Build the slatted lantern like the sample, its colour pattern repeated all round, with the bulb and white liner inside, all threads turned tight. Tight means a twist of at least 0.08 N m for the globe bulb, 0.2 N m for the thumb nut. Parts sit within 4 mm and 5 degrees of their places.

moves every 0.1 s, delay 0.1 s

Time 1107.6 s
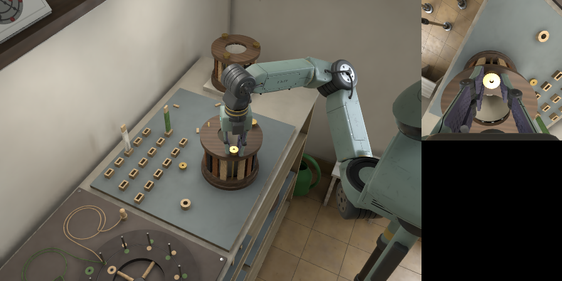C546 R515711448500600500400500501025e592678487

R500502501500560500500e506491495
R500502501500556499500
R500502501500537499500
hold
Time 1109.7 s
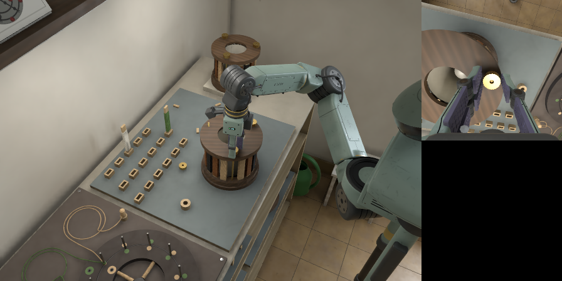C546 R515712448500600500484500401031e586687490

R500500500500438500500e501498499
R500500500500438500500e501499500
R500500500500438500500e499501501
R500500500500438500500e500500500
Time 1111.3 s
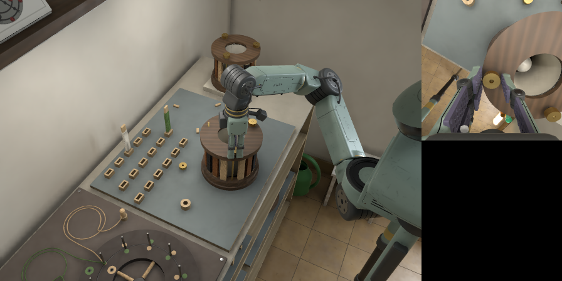C546 R515712448500600500481500598031e584690491

Re501497499
hold
R500500500500500500500
hold
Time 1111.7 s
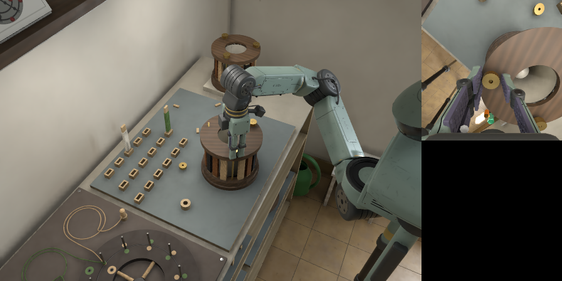C546 R515712448500600500468500595031e584690491

R500500500500502500490
R500500500500511500500
R500500500500523500500
R500500501500541500500
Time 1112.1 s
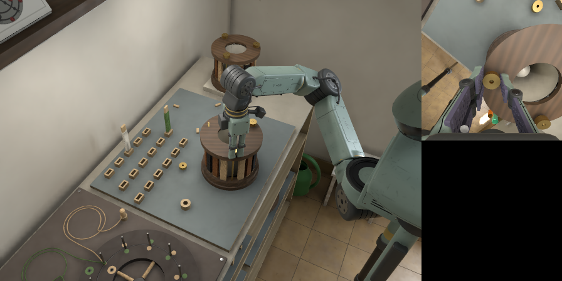C546 R515712448500600500477500597026e585690491

R500500501500554500500e519472490
R500500501501561500500
R500500501501562500500e512480491
R500500501500562500500e504493496
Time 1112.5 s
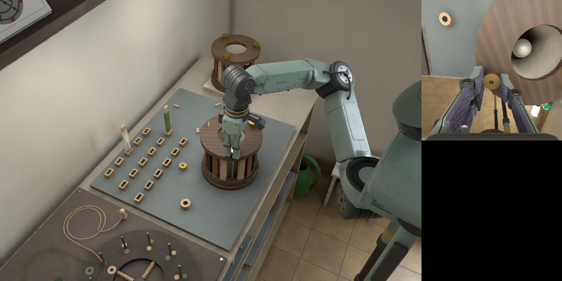C546 R515712448500600500549500587025e591680488

R500500501500562500500e500500500
R500500501500562500500e499501500
R500500501500562500500e501498499
R500500501500563500500e501498499
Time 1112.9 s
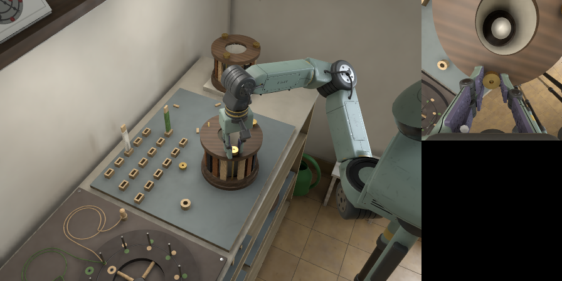C546 R515712448500600500598500519025e592679487

R500500501500563499500e499500500
R500500501501563499500e497503501
R501500501501563499500e500499499
R501500501500563500500e502497499
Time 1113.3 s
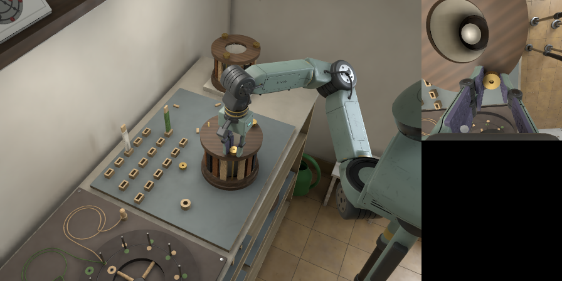C546 R515712448500600500578500437025e592679487

R501500500500563500500e501499500
R500500500500563500500e498502501
R500500500500562499500e498501500
R500500500500563499500e499500500
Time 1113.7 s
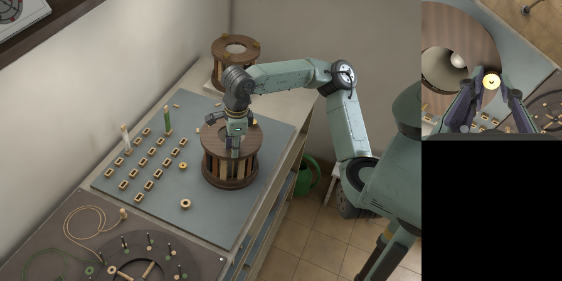C546 R515712448500600500501500400025e592678487

R500500500500563500500e499500500
R500500500500562500500e501499499
R500500500500561500500e500499499
R500500500500562500500e499501501
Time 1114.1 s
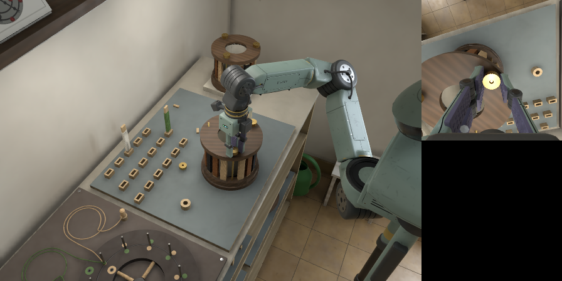C546 R515712448500600500423500436025e592678487

R500500500500561500500e500499500
R500500500500563500500e501498499
R500500500500563500500e501498499
R500500501500563500500
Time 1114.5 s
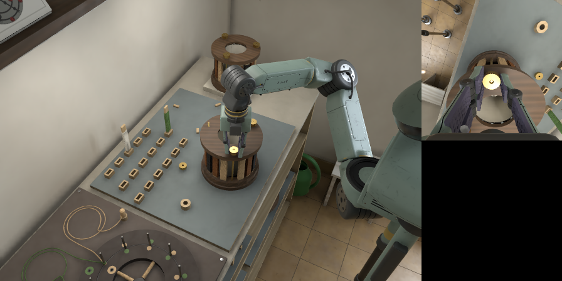C546 R515712448500600500402500518025e592678487

R500500501500557500500e512478487
R500500500500538500500
R500499500500515500500
hold
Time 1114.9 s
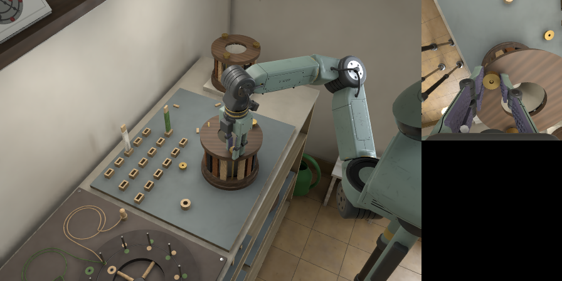C546 R515712448500600500433500574025e596672483

hold
R500499500500489500510
R500499500500476500506
R499500500500458500500
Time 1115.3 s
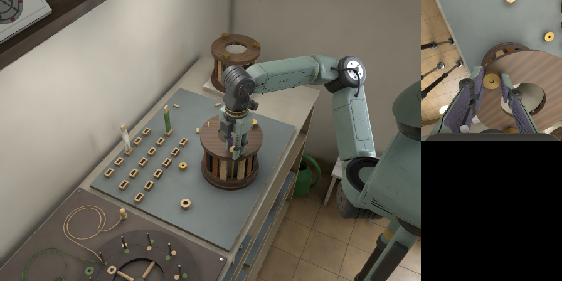C546 R515712448500600500426500568029e596672483

R499501500500445500500e481530516
R500501500500438500500
R500500500500438500500
R500500500500437500500e488517506
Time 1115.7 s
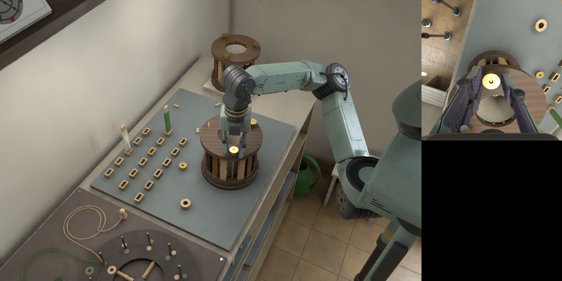C546 R515712448499600500400499498031e589683489

R500500499500437500500e496504501
R501500499501437500500e502496498
R501500499501438500500e500499499
R500500500500437500500e499501500
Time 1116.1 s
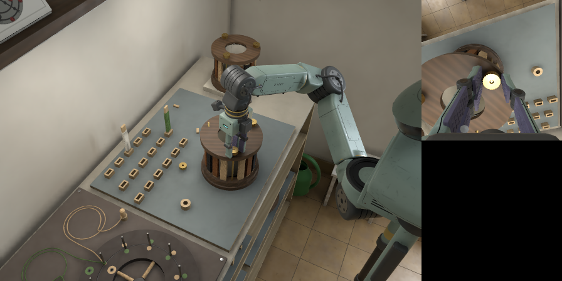C546 R515712448500600500438500421031e587687490

R500500500500437500500e500500500
R500500500500437500500e501499500
R500500500500438500500e502497499
R500500500500436500500e499502501
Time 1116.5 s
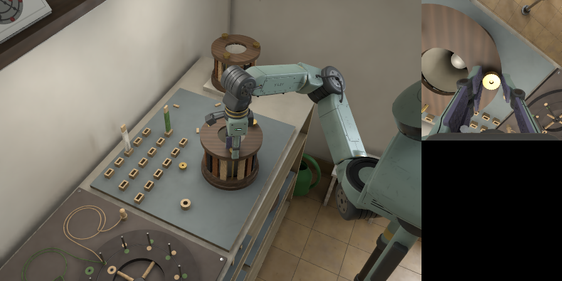C546 R515712448500600500521500402031e587687490

R501500501500437500500e499502501
R501500500500437500500e501500500
R500500500500438500500e501498499
R500500500500438500500e501498499
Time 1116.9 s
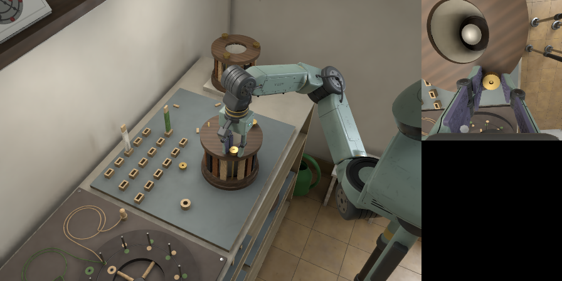C546 R515712448500600500590500456031e587687490

R500500501500437500500e499502501
R500500501500438500500e500502501
R500500500500437500500e501498499
R500500500500437500500e500498499
